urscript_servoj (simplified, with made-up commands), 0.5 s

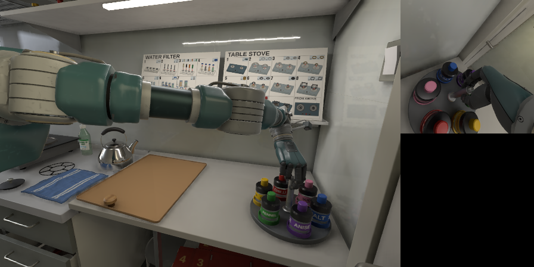R joints 76 60 -87 46 67 -108 140, 454 -612 981, 0 -1 -100, -91 -41 0, 11, tips 14 32 124, 24 58 125, 6 59 125, -10 43 56, -22 42 51. Torso joints 785. Base. Camera -174 -502 1303, 92 29 -27, 31 -95 0
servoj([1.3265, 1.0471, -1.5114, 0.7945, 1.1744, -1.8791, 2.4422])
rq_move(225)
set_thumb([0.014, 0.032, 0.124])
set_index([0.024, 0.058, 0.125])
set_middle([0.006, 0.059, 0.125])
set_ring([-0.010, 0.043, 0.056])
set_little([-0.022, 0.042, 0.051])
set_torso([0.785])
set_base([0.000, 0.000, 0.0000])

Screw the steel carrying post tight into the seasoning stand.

servoj([1.3274, 1.0973, -1.5289, 0.9145, 1.1436, -1.8403, 2.3708])
rq_move(219)
set_thumb([0.014, 0.031, 0.124])
set_index([0.024, 0.060, 0.126])
set_middle([0.006, 0.061, 0.125])
set_little([-0.021, 0.042, 0.051])
set_torso([0.786])
set_base([0.000, 0.000, 0.0005])
